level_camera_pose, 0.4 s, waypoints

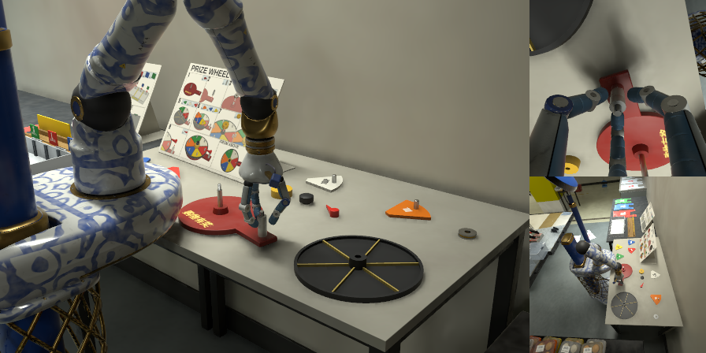R -17 517 1144, 0 100 0, -98 0 20, 28, tips 0 -22 147, 19 11 146, -19 11 147. Base. Camera 576, -1 35 94, 100 2 0
R496629536500600500402500520028t500500500i500500500m500500500 B500500500

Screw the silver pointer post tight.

R496629536500600500400500500029
